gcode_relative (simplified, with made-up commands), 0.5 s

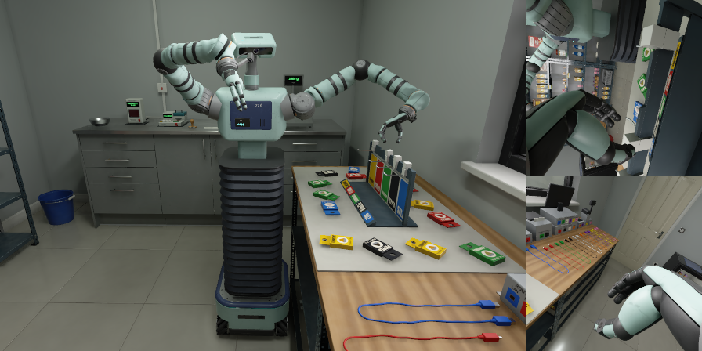R 565 12 431, 2 34 -94, 100 0 2, 34, tips 12 16 104, 18 63 105, 3 63 105. L 246 584 258, 54 -10 -84, 19 98 0, 37, tips 13 -15 104, 18 -64 106, 4 -65 105. Base. Camera 1501 96 538, -94 -3 -33, -3 100 0

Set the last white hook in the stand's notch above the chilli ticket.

T2 G91 G1 X-66.2 Y36.7 Z-4.0 A5.6 B5.4 C-19.0 S38.7
